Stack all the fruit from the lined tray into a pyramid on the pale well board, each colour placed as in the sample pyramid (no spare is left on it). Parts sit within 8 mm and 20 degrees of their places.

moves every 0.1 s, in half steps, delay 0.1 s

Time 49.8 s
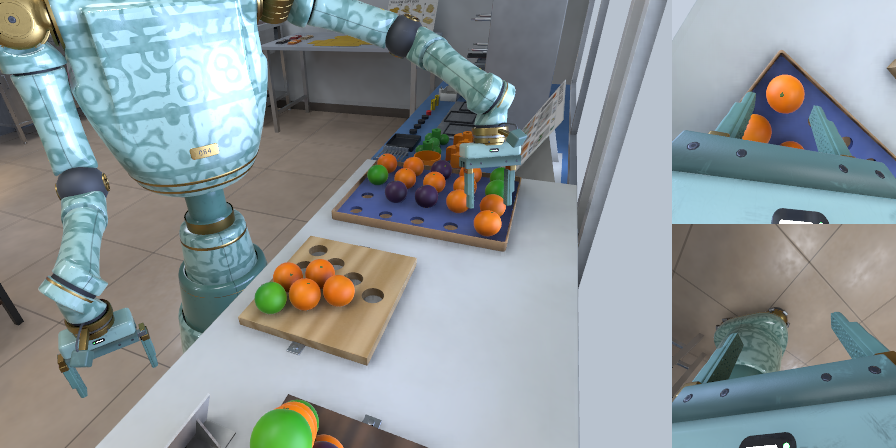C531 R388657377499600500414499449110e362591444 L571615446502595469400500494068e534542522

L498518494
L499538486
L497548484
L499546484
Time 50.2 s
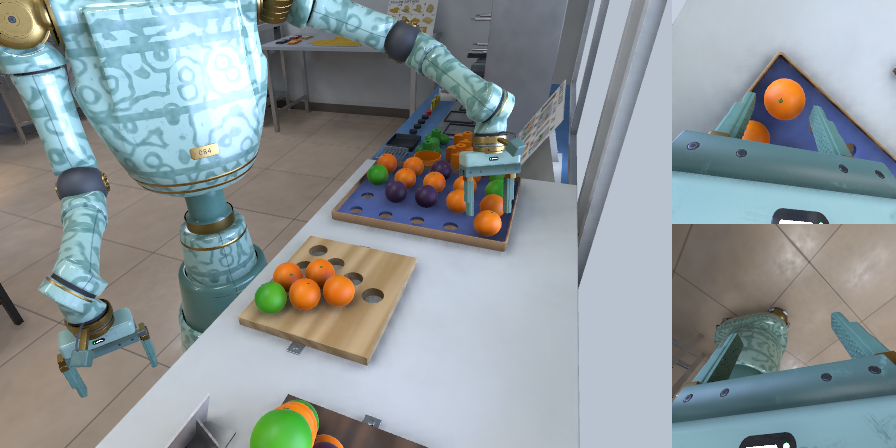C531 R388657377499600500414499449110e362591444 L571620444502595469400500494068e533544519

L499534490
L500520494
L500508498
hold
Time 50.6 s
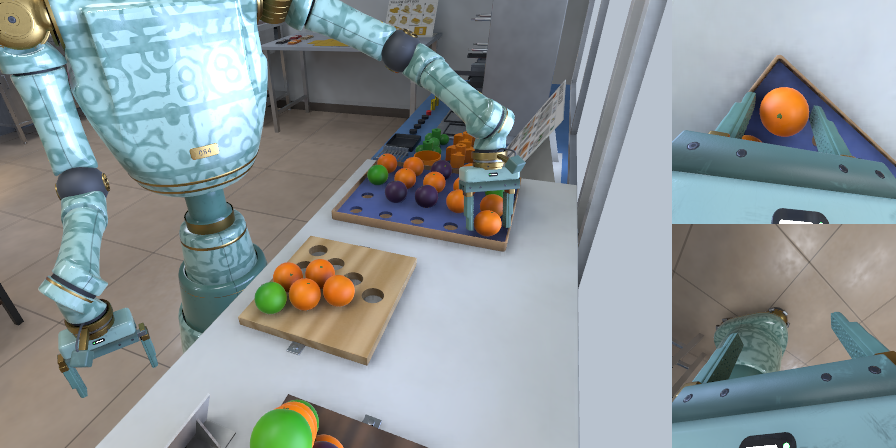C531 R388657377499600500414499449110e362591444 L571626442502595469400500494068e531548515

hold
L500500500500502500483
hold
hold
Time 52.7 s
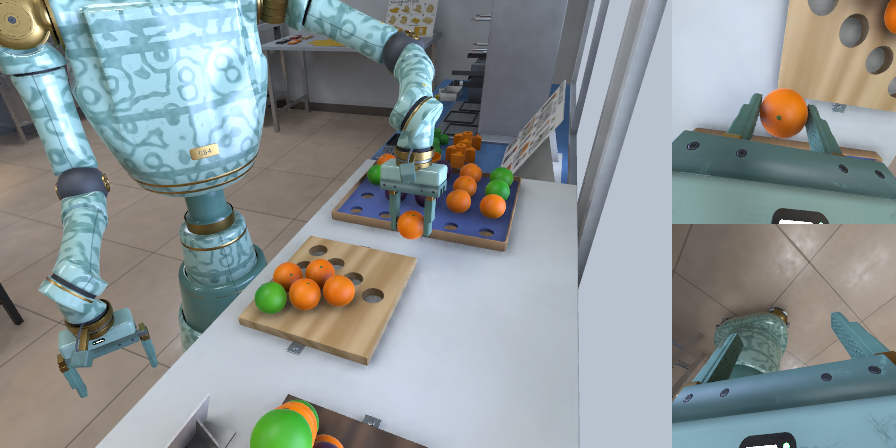C531 R388657377499600500414499449110e362591444 L524612420498599487413504550053e531547500

L408520457510530497500
L414528459508530496500
L426532466508530496500
L442534473508526496500
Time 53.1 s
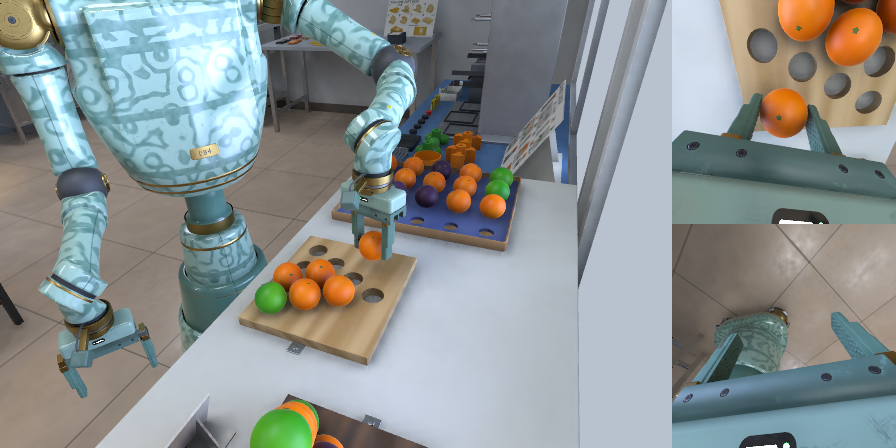C531 R388657377499600500414499449110e362591444 L506618411498600495427502568053e524552485

L461534482506520496500
L475532488504514498500
L486524495502508500500
L492514498
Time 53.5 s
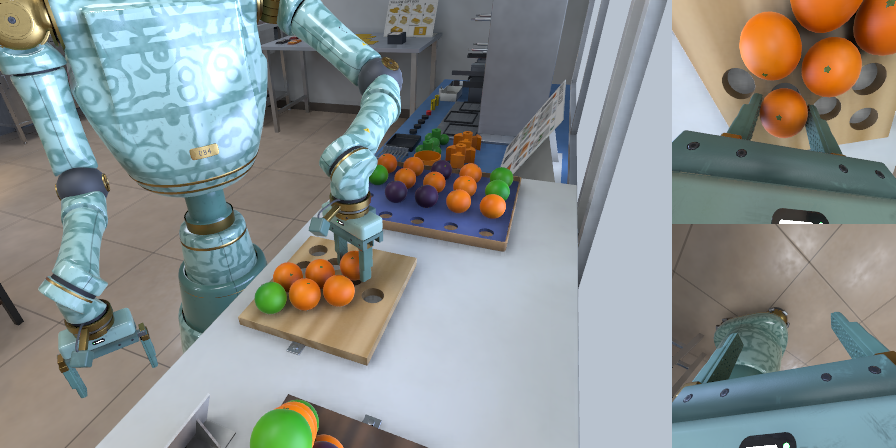C531 R388657377499600500414499449110e362591444 L498625407500600500437500577053e516555476

L498506498
hold
L500498500
hold
L500498502500500498515
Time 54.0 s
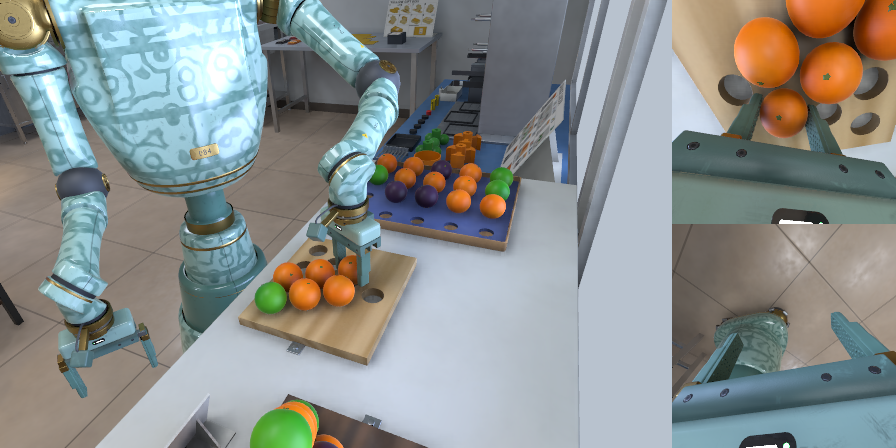C531 R388657377499600500414499449110e362591444 L498626407500600500437500578053e515556476

hold
hold
L500500500
L500496500
L504480502500496500500
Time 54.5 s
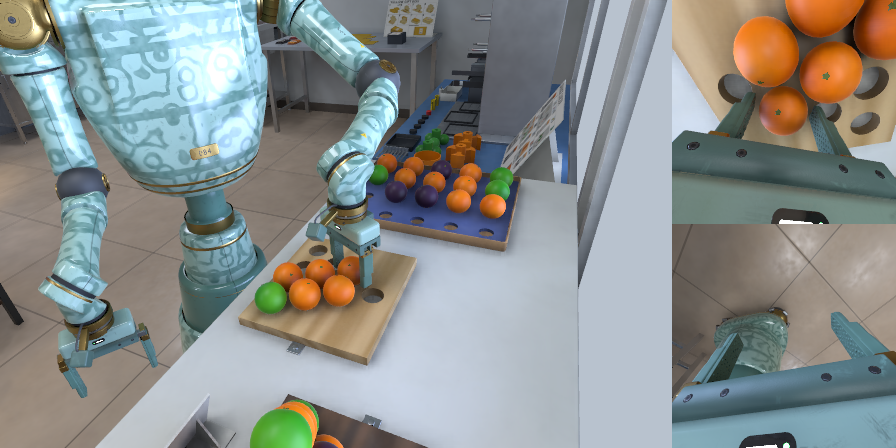C531 R388657377499600500414499449110e362591444 L498626407501600500437500578068e515556475

L508460508500490500500
L513444523500482500500
L516434539500476500500
L520436561500470502500
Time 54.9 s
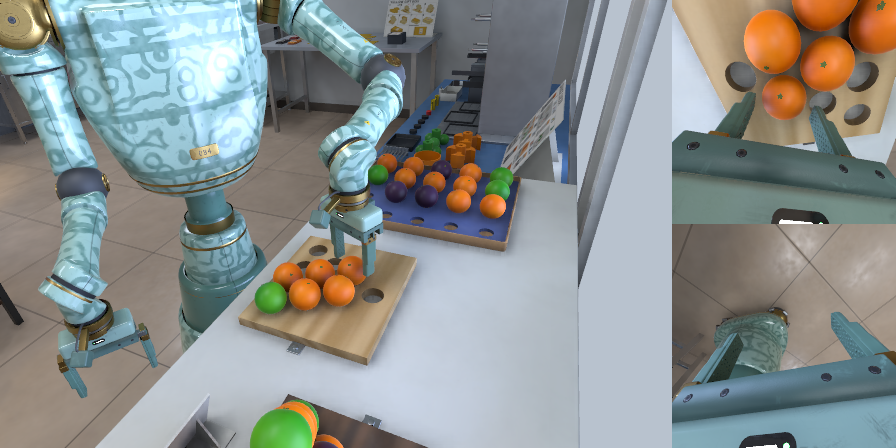C531 R388657377499600500414499449110e362591444 L499619409501600500432501573068e519553478

L521444581500468502500
L520456595502468500500
L520466603502468500500
L520478607502468500500
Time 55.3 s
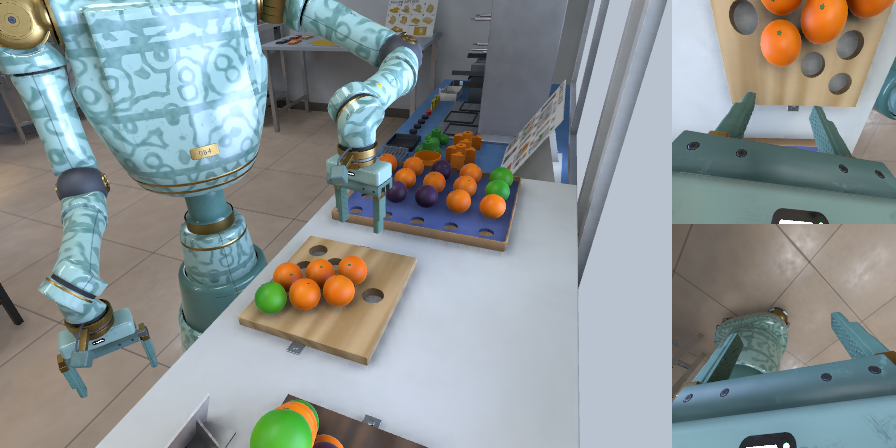C531 R388657377499600500414499449110e362591444 L503607424501600499417501556068e529546492

L518486607502468502500
L518492609502468502500
L518496609502468500500
L516500609502466500500
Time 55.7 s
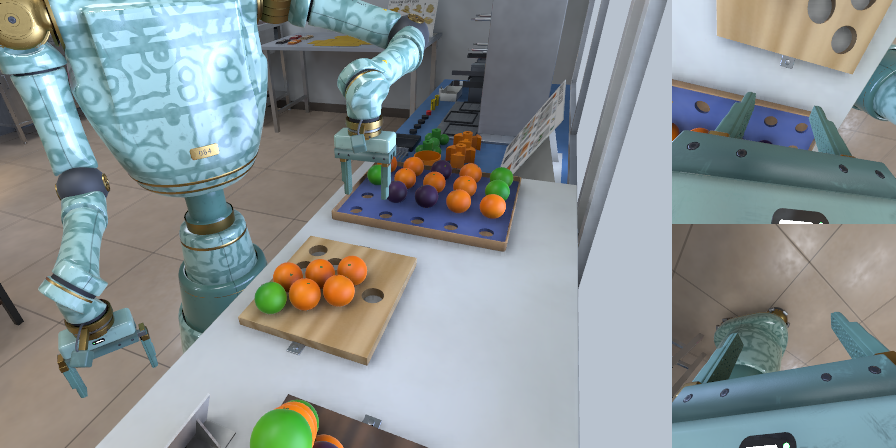C531 R388657377499600500414499449110e362591444 L508603446500600499407501536068e535540513

L516504609502466502500
L516506609502468502500
L516510607502468500500
L516512607500468500500
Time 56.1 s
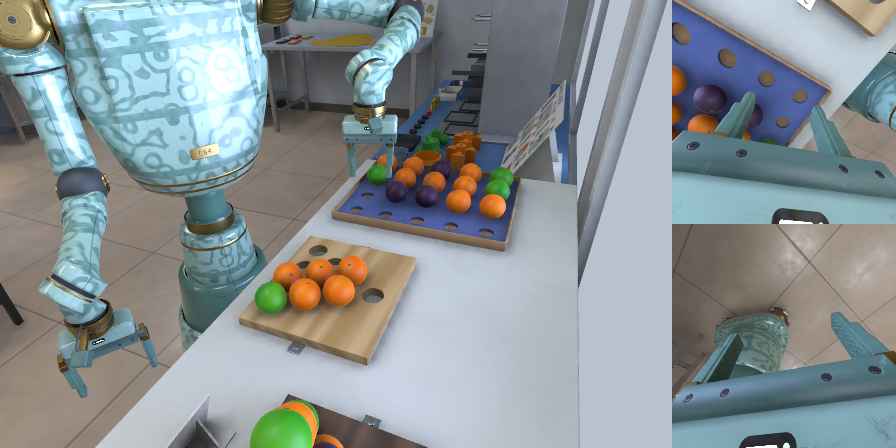C531 R388657377499600500414499449110e362591444 L511604469500600500401500512068e535529534

L516516607500468500500
L514520605500468500500
L514524601502468500500
L513526589502470500500
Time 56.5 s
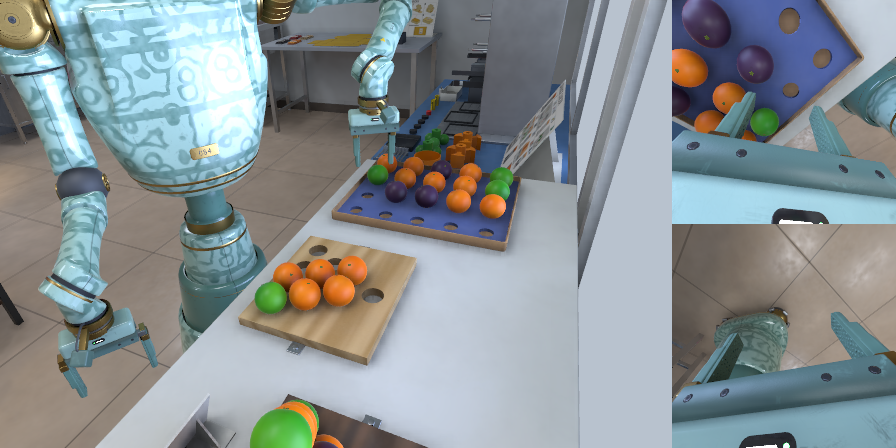C531 R388657377499600500414499449110e362591444 L514608491500600499401500489068e530514551

L512526573500472500500
L509522553500478500500
L504516534500484500500
L501510516
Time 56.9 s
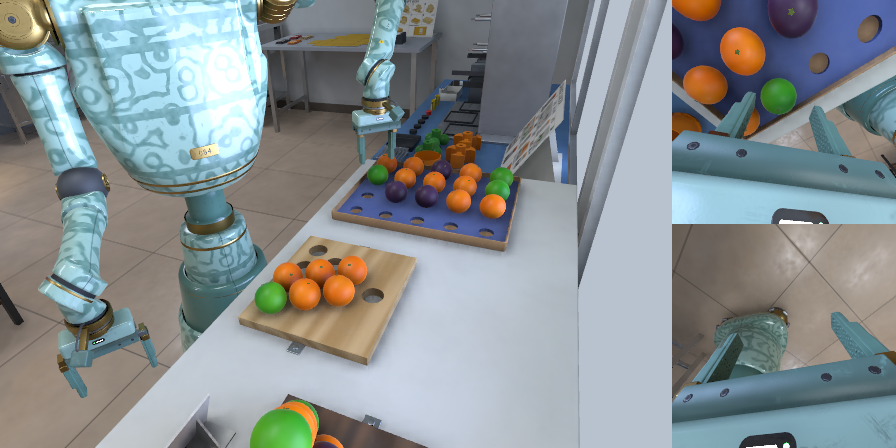C531 R388657377499600500414499449110e362591444 L517613507500600500405500469068e527506556

hold
L500500500
hold
L500502500
L500520500
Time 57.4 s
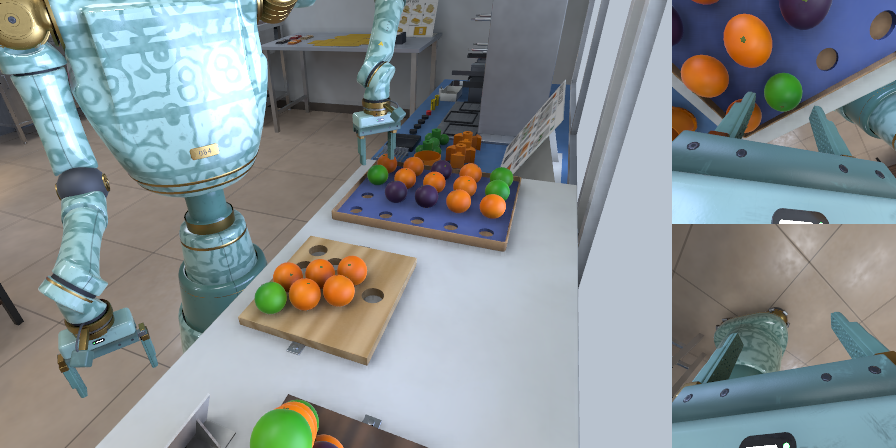C531 R388657377499600500414499449110e362591444 L517615509500600500406500466068e527505556

L502538500
L502550500
L502548500
L500536500
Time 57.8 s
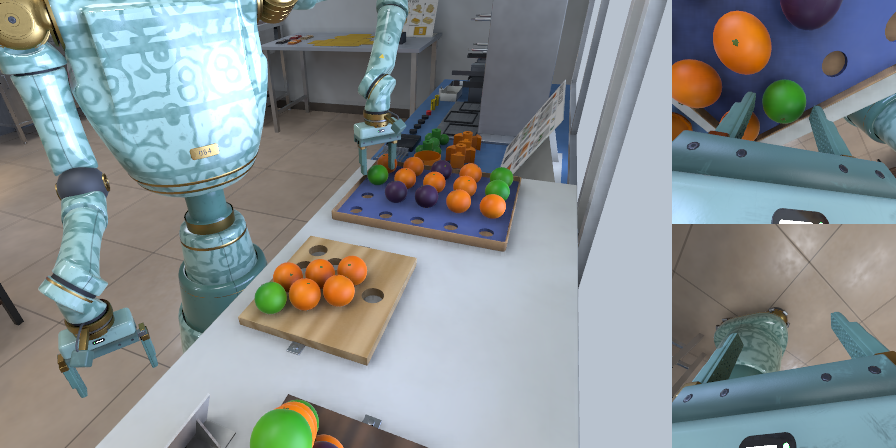C531 R388657377499600500414499449110e362591444 L517623509500600500406500466068e528511554

L500522500
hold
L498502500
hold
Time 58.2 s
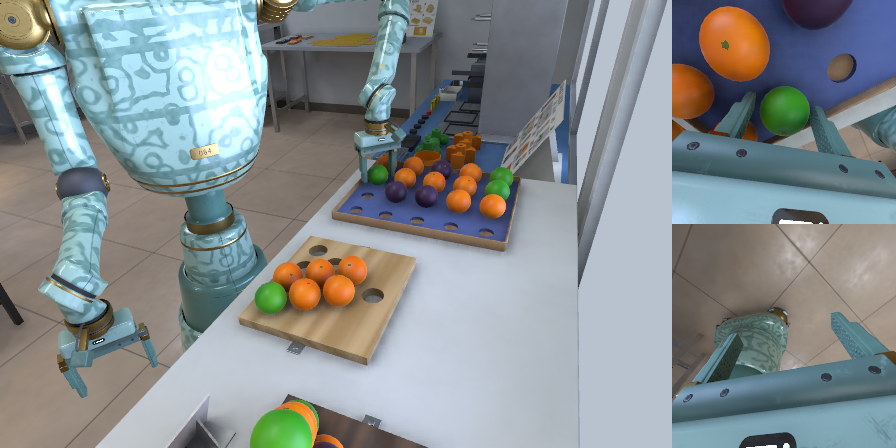C531 R388657377499600500414499449110e362591444 L518627509500600500406500466068e530515552

L500500500500500500483
hold
L500498500
hold
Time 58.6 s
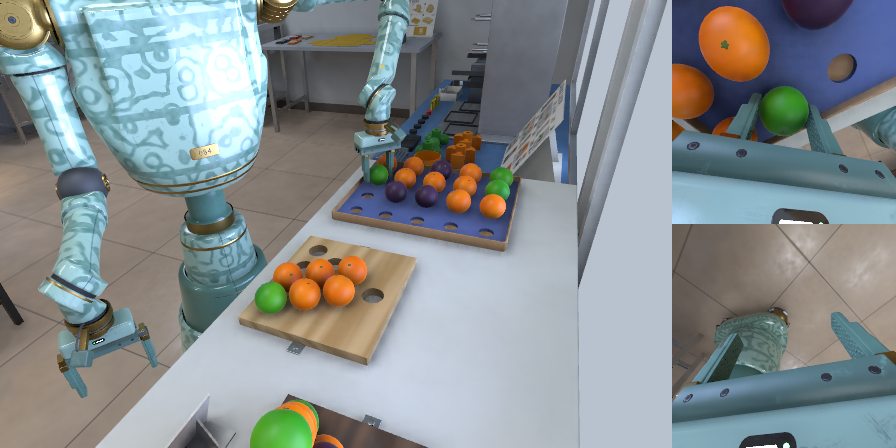C531 R388657377499600500414499449110e362591444 L518627509500600500406500466054e530515552

hold
hold
L498482496500498500500
L499462488500494500500
L500444470500490500500
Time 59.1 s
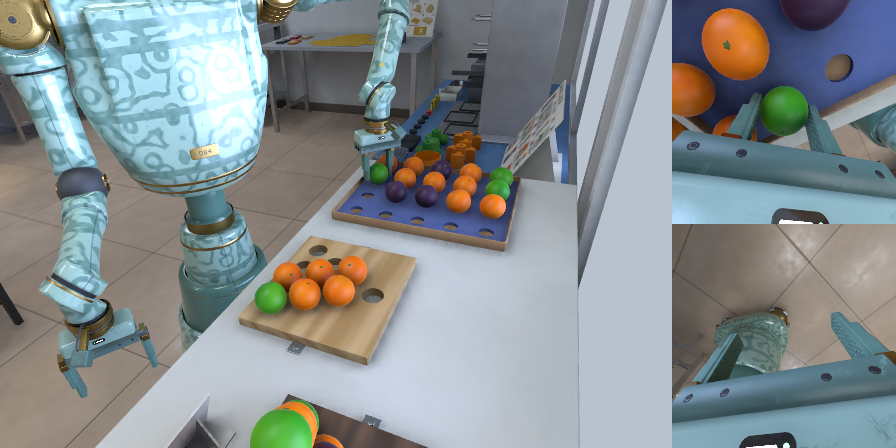C531 R388657377499600500414499449110e362591444 L517625508500600500406500465053e529514552

L497438450500488500500
L496440426500484500500
L495446408500484500500
L496456398500484500500
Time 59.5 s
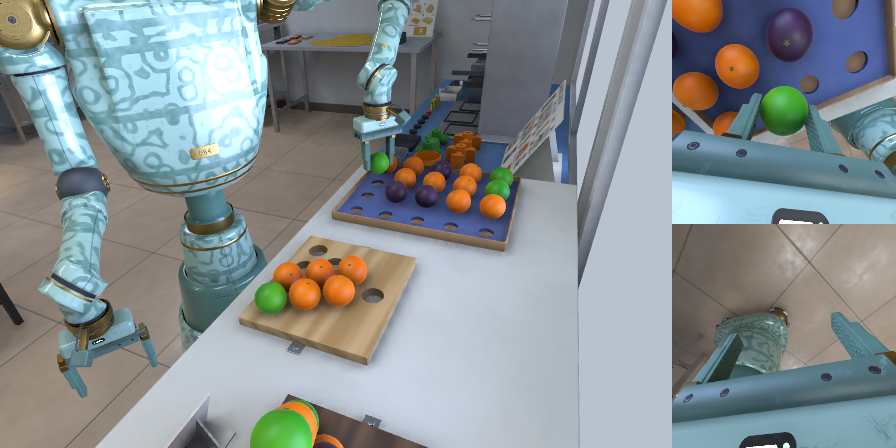C531 R388657377499600500414499449110e362591444 L517612496501600500410500456053e529512552

L494464391500482500500
L494472389500482500500e524564427
L494478389500484500500
L495482387500484500500
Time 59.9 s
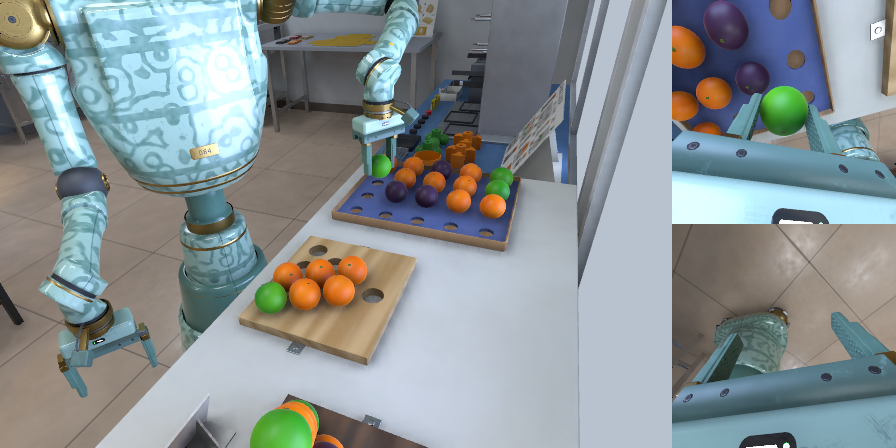C531 R388657377499600500414499449110e362591444 L516605473500600500417500445053e534524541

L493488387500482500500
L493492385500482500500
L493494387500484498500
L493498387498484498500
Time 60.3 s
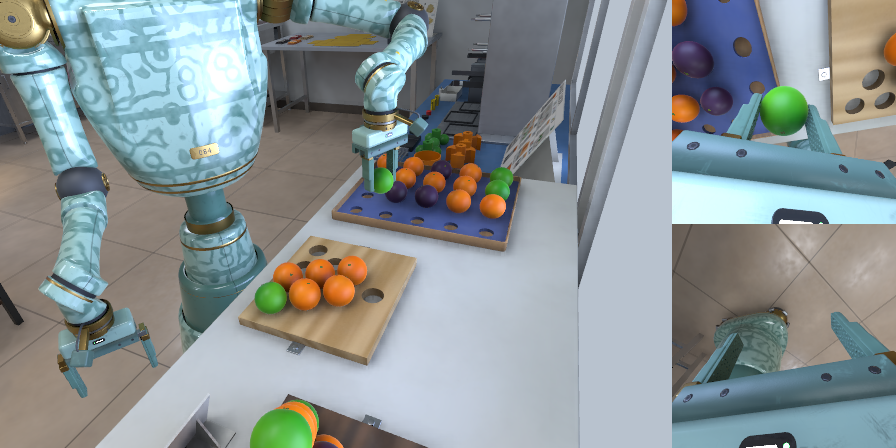C531 R388657377499600500414499449110e362591444 L515603449500600501424500435053e536535520

L491504387498484500500
L490510389498484500500
L490514389498482498500
L490520389498482498500
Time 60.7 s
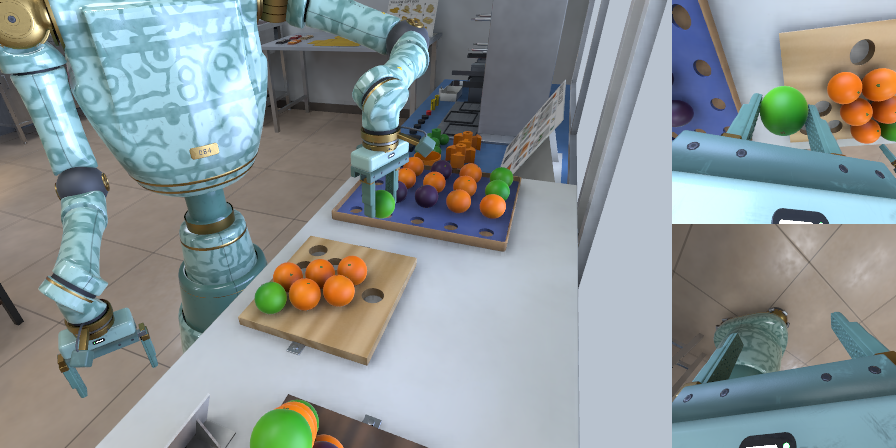C531 R388657377499600500414499449110e362591444 L513604426500600501433500426053e533541497

L488526391498484500500
L488538397498484500500
L486550405498482498500
L486560429498484498500
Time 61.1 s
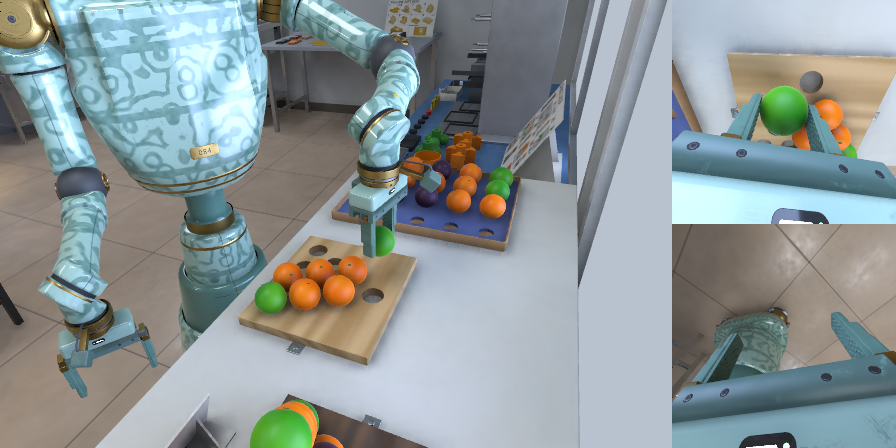C531 R388657377499600500414499449110e362591444 L510611403499600501443500418053e522545476

L487562455498486498500
L489558479498488498500
L492548496496492498500
L498534504
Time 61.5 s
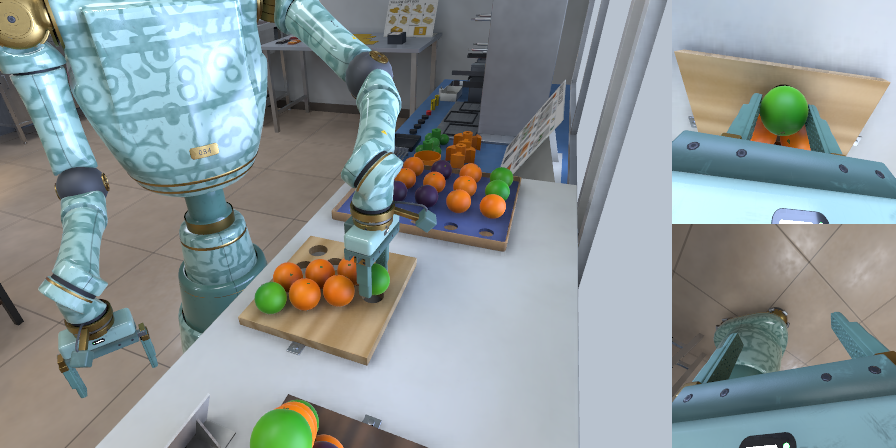C531 R388657377499600500414499449110e362591444 L507623394500600501451501413053e510550464

L500520504498498500500
L500508502
hold
L500500502
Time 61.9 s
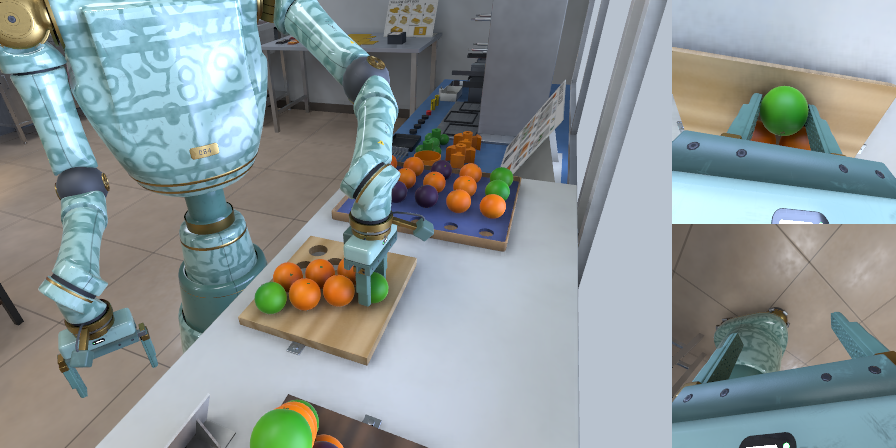C531 R388657377499600500414499449110e362591444 L507626394500600500453500412053e508552464

hold
hold
hold
L500498500500500500515
hold
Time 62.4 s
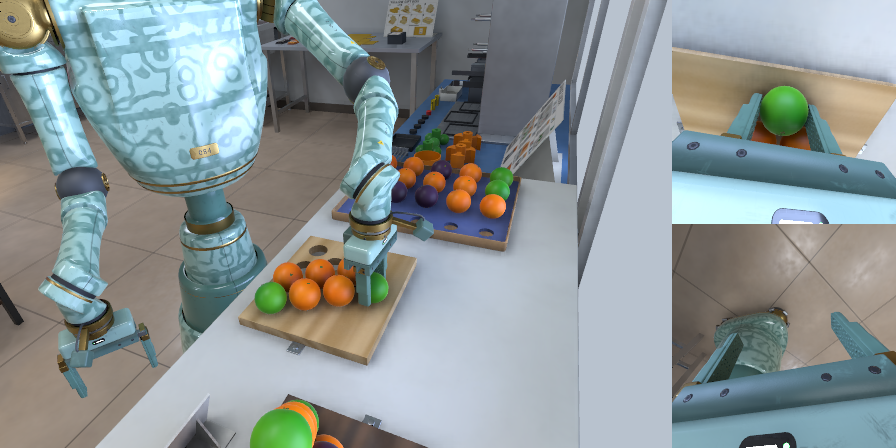C531 R388657377499600500414499449110e362591444 L507626395500600500452500412053e509552465

hold
hold
L502490500500502500500
L506472498500504500500
L514450501500506500500
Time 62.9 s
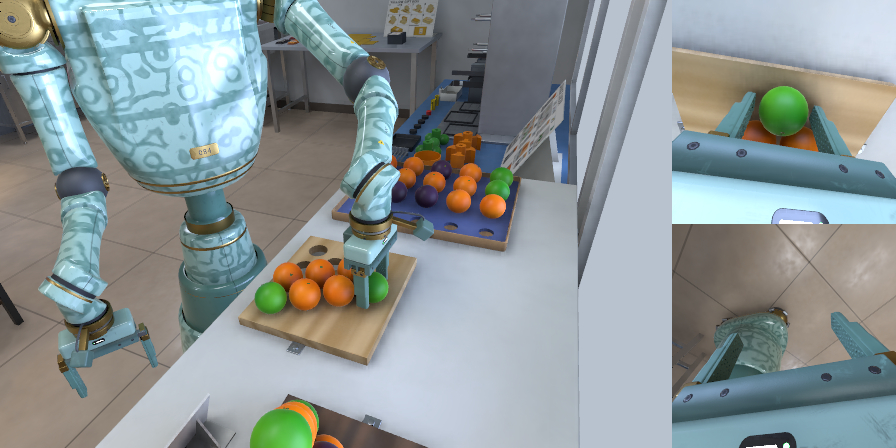C531 R388657377499600500414499449110e362591444 L507625394500600500452500412068e510551465

L520432505500510500500
L533428524500514500500
L549436549500514500500
L560452572502516500500
